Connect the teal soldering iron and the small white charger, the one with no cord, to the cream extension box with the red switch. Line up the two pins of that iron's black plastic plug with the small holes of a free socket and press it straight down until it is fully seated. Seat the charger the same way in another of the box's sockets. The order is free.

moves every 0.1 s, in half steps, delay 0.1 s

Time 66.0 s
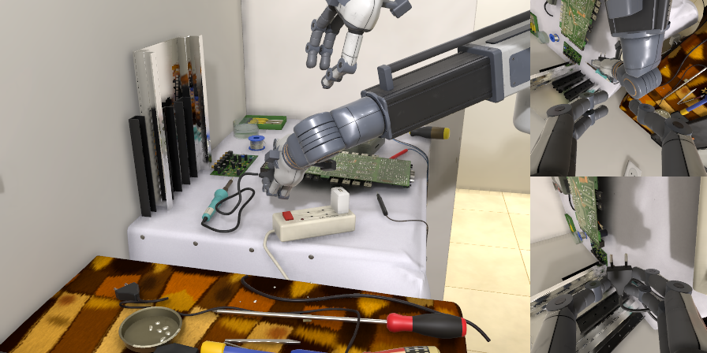C522 R505599491466546582481583447021t500481643i512524646m488515644e551566448 L524543449466588534521543412028t500523645i512478646m488478646e569496428

R548474454533504567500 L512550552492492490500
R547474456529496568500 L515560559492492490500
R547476456527490568500 L515562559492492490500
R545478457523488567500 L511562556490492489500
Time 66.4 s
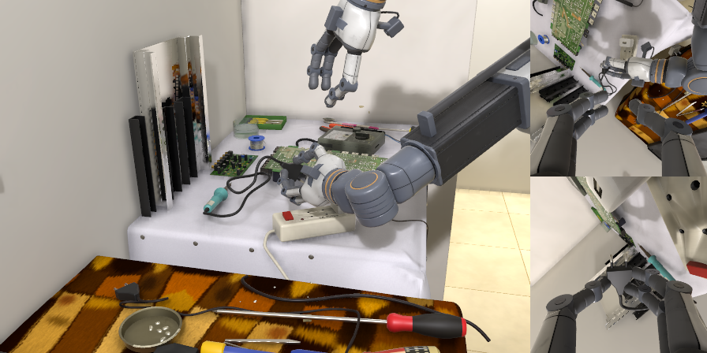C522 R514594482455510589445576464021t500481643i512524646m488515644e562578440 L526554458470591528528537411028t500523645i512478646m488478646e569502438

R540480460520486562500 L508564553490490491500
R532484470514488546500 L504566544490488491500
R521488482508492529500 L500562535490488491500
R510492492503496515500 L497548522493490494500
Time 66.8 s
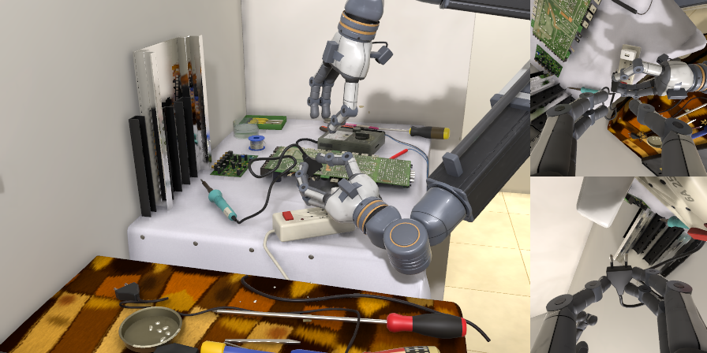C522 R523589473450475583420549467021t500481643i512524646m488515644e572593435 L528570470476595518539526412028t500523645i512478646m488478646e566515455

L498530510497494497500
L500510502499498498500
L502502500
hold
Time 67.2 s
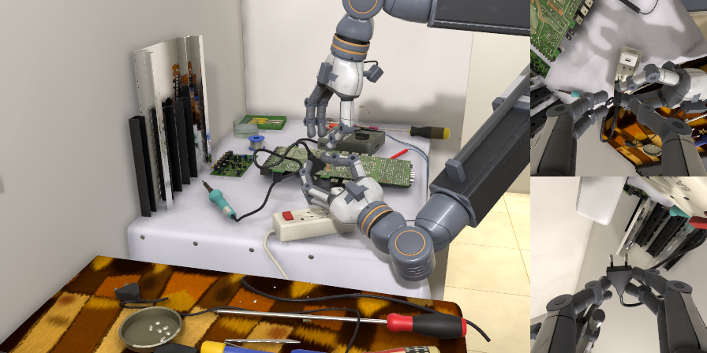C522 R523589473450472582418546466021t500481643i512524646m488515644e572593435 L527576472478596515543523412028t500523645i512478646m488478646e565518457

R502498500
hold
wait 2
L499506504
L496518507500504500500
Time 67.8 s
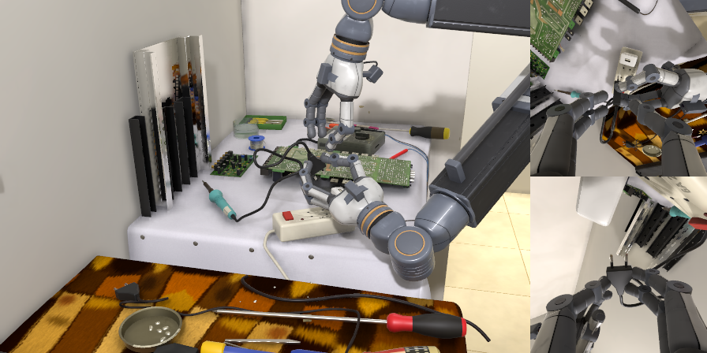C522 R523589473450472582418546466021t500481643i512524646m488515644e572593435 L527577472478597515543523412028t500523645i512478646m488478646e565518457

L494528507
L492530506
L492530506500502500500
L495530505
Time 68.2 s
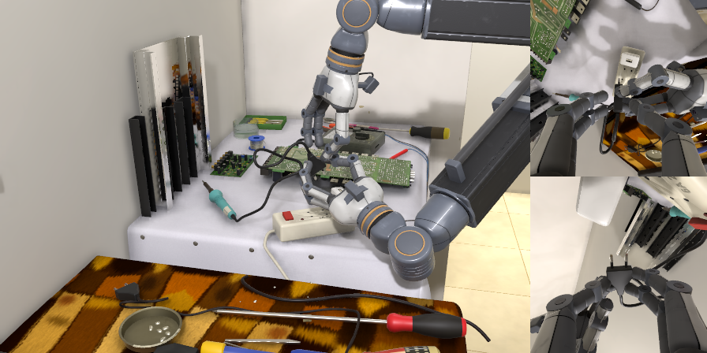C522 R523589473450472582418546466021t500481643i512524646m488515644e572593435 L525582473479597515541523412028t500523645i512478646m488478646e563523458

L497522503
L499512504
hold
hold
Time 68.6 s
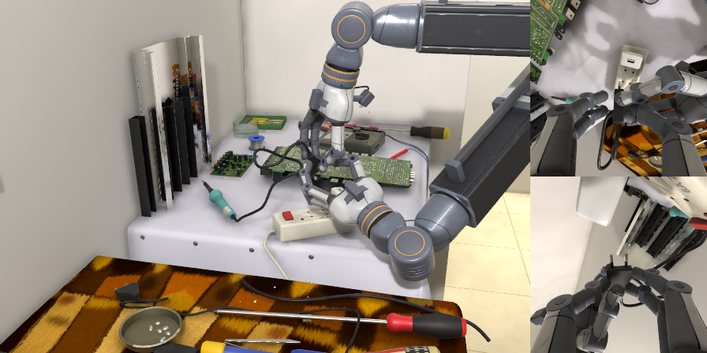C522 R523589473450472582418546466021t500481643i512524646m488515644e572593435 L524588474479597515540523411028t500523645i512478646m488478646e561528459

Lt500496500i500503500m500503500
Li500504500m500504500
Lt500496500i500504500m500504500
Lt500496500i500504500m500504500
Lt500496500i500504500m500504500
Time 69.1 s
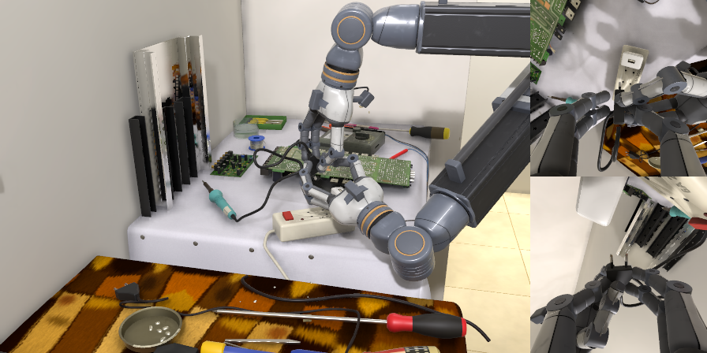C522 R523589473450472582418546466021t500481643i512524646m488515644e572593435 L524588474479597515540523411019t500518645i512482646m488482646e561528459

Rt500529485 Lt500496500i500504500m500504500
Lt500496500i500504500m500504500
Lt500501500i500504500m500504500
Lt500501500i500504500m500504500
Lt500498500i500501500m500500499
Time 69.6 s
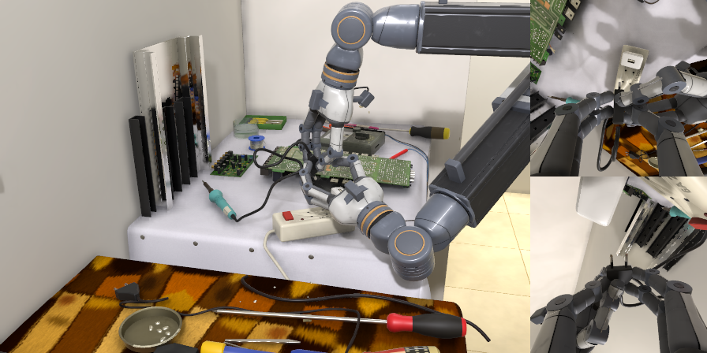C522 R523589473450472582418546466021t500481643i512524646m488515644e572593435 L524588474479597515540523411011t500516646i512487647m488487646e561528459

L502498499t500484494i500509496m500509496
Lt500472485i500518491m500518491
Lt500466478i500526486m500526487
Lt500468479
Lm500526487
hold
Lt500469480
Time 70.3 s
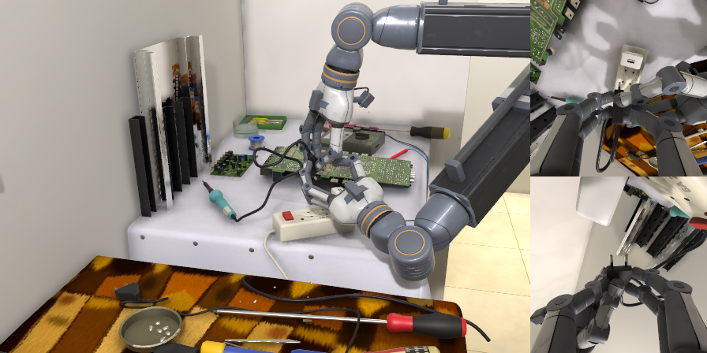C522 R523589473450472582418546466021t500481643i512524646m488515644e572593435 L524588474479597515540523411007t500512644i512488646m488488646e561528459

Rt500523490i500475490m500485494
Rt500508498i500491498m500495499
Rt500499500i500501500m500501500
Rt500498500i500502500m500502500
Rt500498500i500503500m500503500
Rt500497500i500504500m500504500
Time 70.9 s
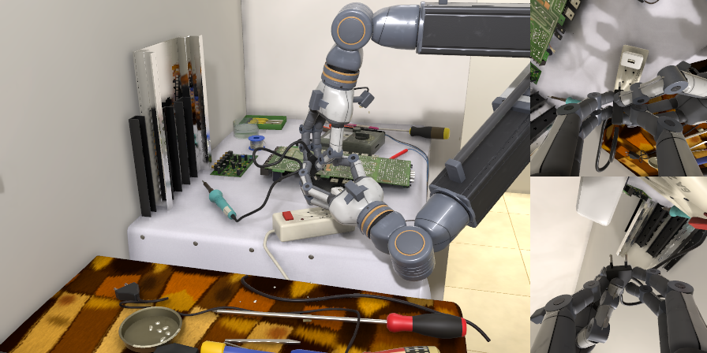C522 R523589473450472582418546466026t500478644i512526646m488517645e572593435 L524588474479597515540523411007t500512644i512488646m488488646e561528459

Rt500487500i500511500m500516501
Rt500485501i500508500
Rt500490501i500505500m500512501
Rm500506501
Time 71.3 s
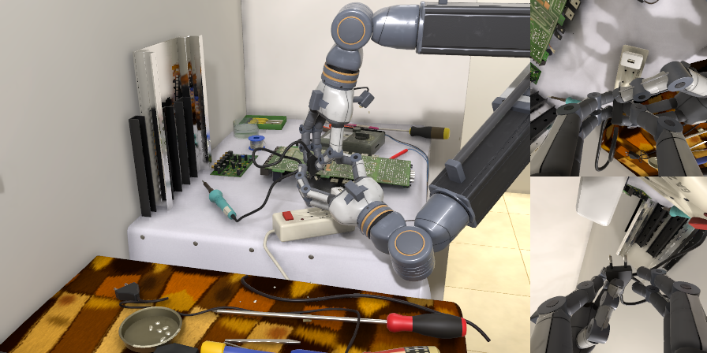C522 R523589473450472582418546466047t500467645i512534646m488529646e572593435 L524588474479597515540523411007t500512644i512488646m488488646e561528459

R504496499
R511496488
R519498472m500501500
R532498452499500494500
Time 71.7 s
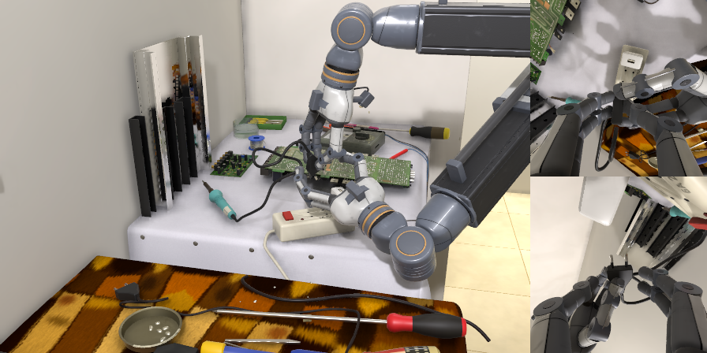C522 R525589471450472582418546466054t500463645i512535646m488535647e574593433 L524588474479597515540523411007t500512644i512488646m488488646e561528459

R543500440502500484500
R548508444509498463500
R543514457520494441500 L502498500500502502500
R533518473531488429500 L500500500501514502500
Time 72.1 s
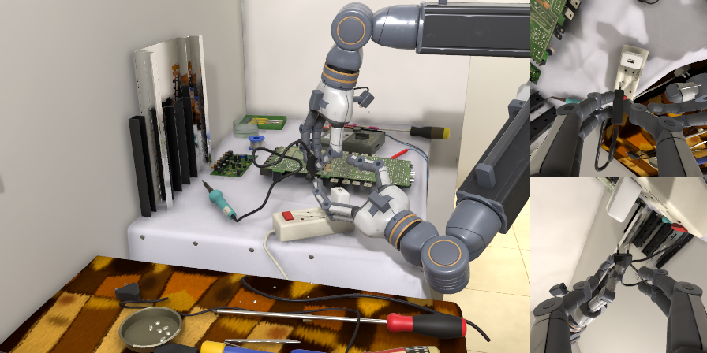C522 R533591459444479580430563467054t500463645i512535646m488535647e586590425 L524588474479597515540523411007t500512644i512488646m488488646e561528459

R524520487536484424500 L500506498501530504500
R520522494539480423500 L499512494502552511500
R519522498539476423500 L499516494505570515500
R518522500540472425500 L497518493506578520500t500470481i500527486m500527486
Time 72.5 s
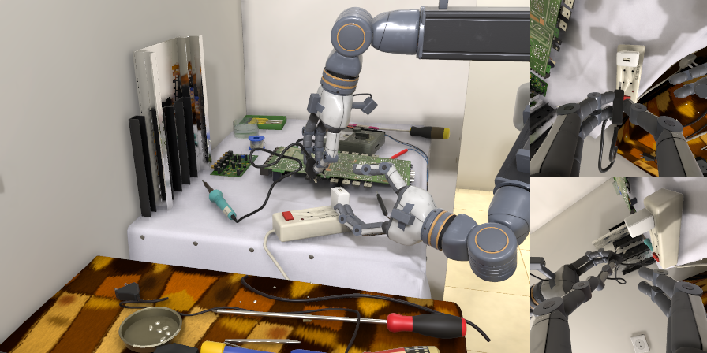C522 R537596456429493570473594481054t500463645i512535646m488535647e596587429 L524590474479596521518525405007t500512644i512488646m488488646e561530456

R516524502541468430500 L497520493505578522500
R516524502542466436500 L499520496506578526500
R516522504542466444500 L497520495505576530500
R512514503532472460500 L499522494506576534500
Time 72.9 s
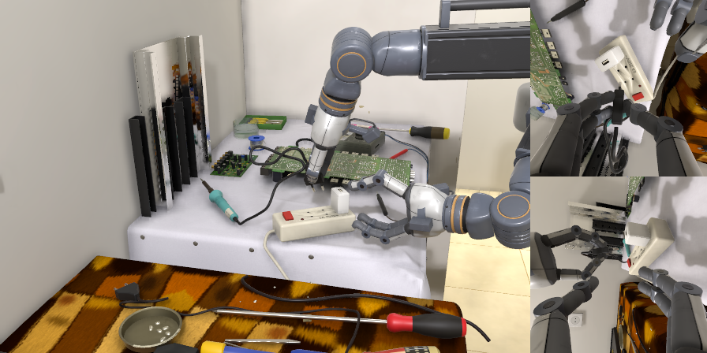C522 R541603456416518551530594516054t500463645i512535646m488535647e608578442 L523595473481590539453526416007t500512644i512488646m488488646e559539445

R508508502520482474500 L499522494508574537500
L501520496507568539500
R502498500503498497500 L500518498505560538500
L502512499503546530500
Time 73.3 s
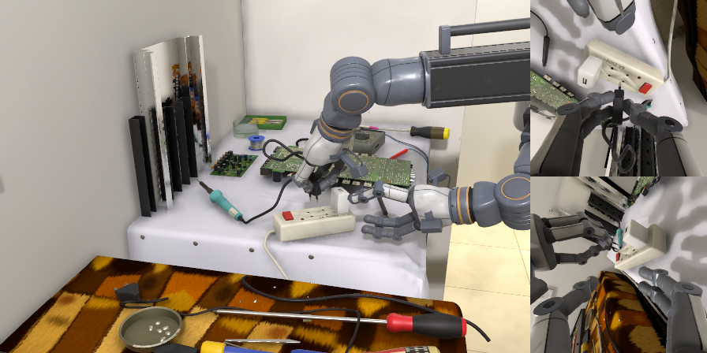C522 R542605456414526544542585533054t500463645i512535646m488535647e610576445 L523600472482584552415513449007t500512644i512488646m488488646e558545438

L500506498504528519500
L500500498502514511500
L502498500
L504498501500500500500
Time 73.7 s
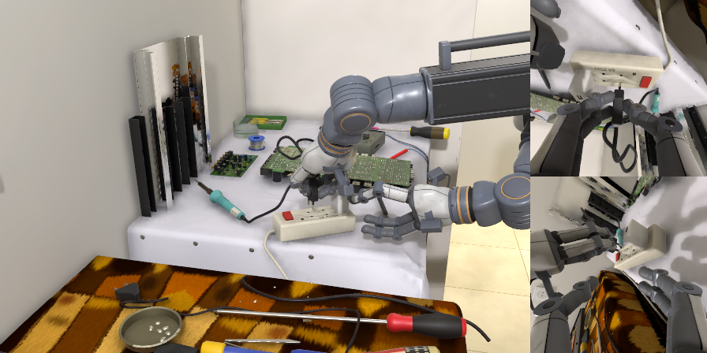C522 R542605456414526544542584533054t500463645i512535646m488535647e610576445 L522602472482579558404500471007t500512644i512488646m488488646e558549435

L502498500
hold
hold
hold
L500504500500506498500
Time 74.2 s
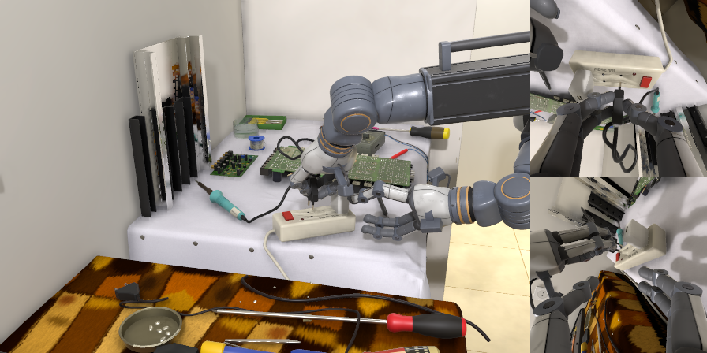C522 R542605456414526544542585533054t500463645i512535646m488535647e610576445 L522602472482579558404500471007t500512644i512488646m488488646e558549435

L496512499499512496500
L496514499
L500512500500502498500
L502508500
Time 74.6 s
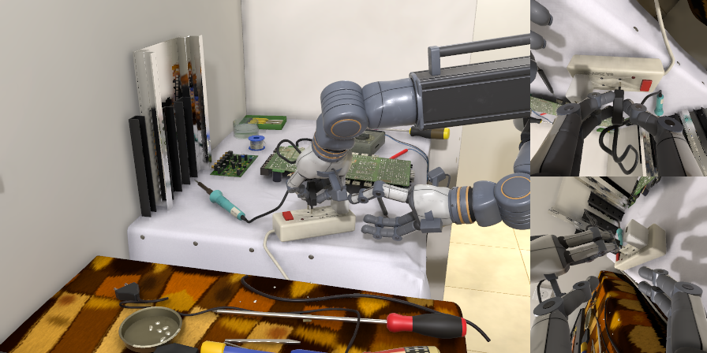C522 R542605456414526544542584533054t500463645i512535646m488535647e610576445 L522604472487580558403502476007t500512644i512488646m488488646e554551435

L502506500
L502506500
L502506500
L502504500
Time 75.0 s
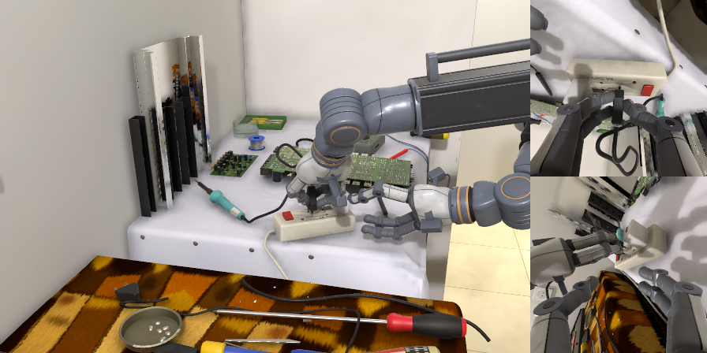C522 R542605456414526544542585533054t500463645i512535646m488535647e610576445 L522607472487580559403502476007t500512644i512488646m488488646e554553435

hold
hold
hold
L500502500t500470482i500527485
L500506500
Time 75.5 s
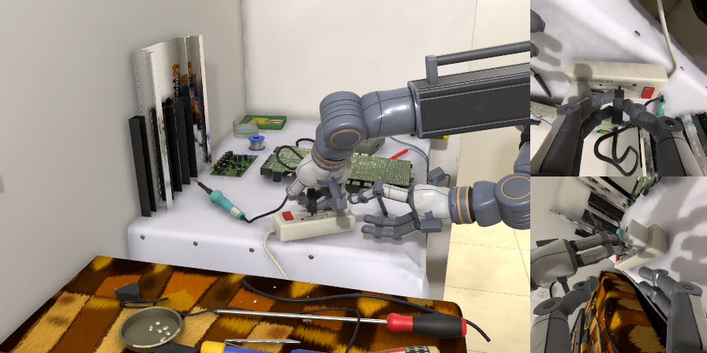C522 R542605456414526544542585533054t500463645i512535646m488535647e610576445 L522608472487580559403502476007t500512644i512488646m488488646e554554435

L502510500
L502510499
L502510500
L502510500
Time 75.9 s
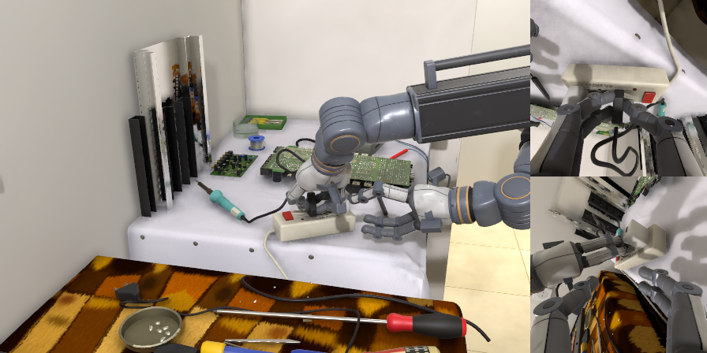C522 R542605456414526544542585533054t500463645i512535646m488535647e610576445 L522610472487580559403502476007t500512644i512488646m488488646e554556435

L502512500
L502516499
L502520499
L502522499t500468480i500525487m500525487
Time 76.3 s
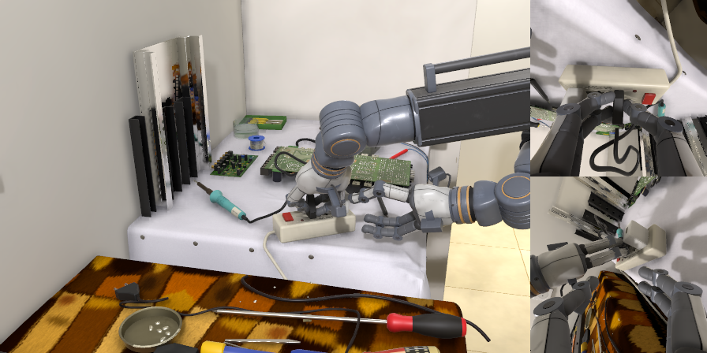C522 R542605456414526544542585533054t500463645i512535646m488535647e610576445 L522611473487579559403502475007t500512644i512488645m488488646e554557435

hold
hold
R506500518502508500500t500508500i500492500m500492500 L502514499
R518500539504516501500t500512500i500488500m500488500 L502508500
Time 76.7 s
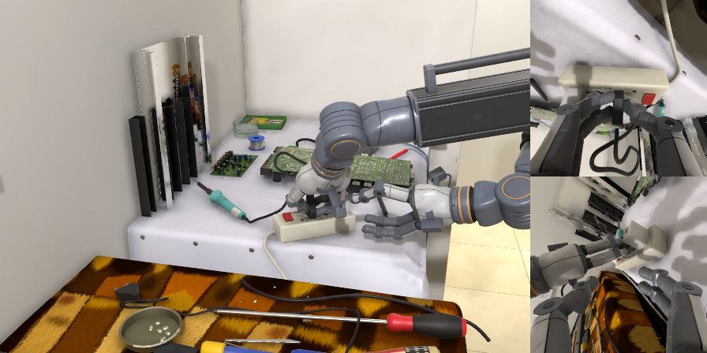C522 R543605457415525546543584532051t500465645i512534646m488534647e610576445 L522611473487579559403502475007t500512644i512488645m488488646e554557435

R530500567506526501500t500512500i500488500m500488500 L502502500500500500500
R541498590508536502500t500512500i500488500m500488500 L502498500
R542496600508544500500t500503500i500499500m500499500 L502496500
R538492601505548495500t500510497i500493498m500492498
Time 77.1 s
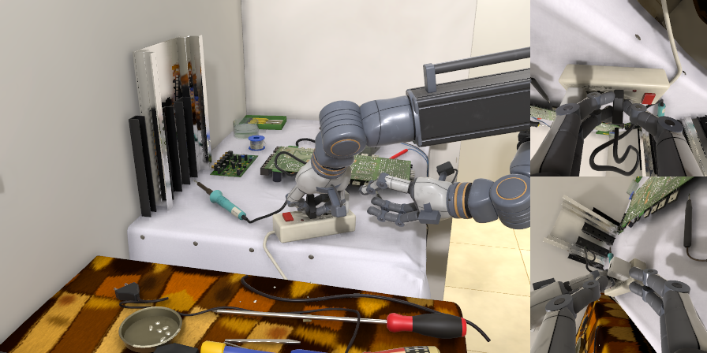C522 R550605472426522563548584527025t500479646i512521647m488521647e611577448 L522611473487579559403502475007t500512644i512488645m488488646e554557435

R528492601496550491500t500503500i500497500m500496500
R515496600487550485500t500504500i500496500m500496500
R496500594476550480500i500497501m500497501
R481500588464546479500t500508497i500494498m500493498
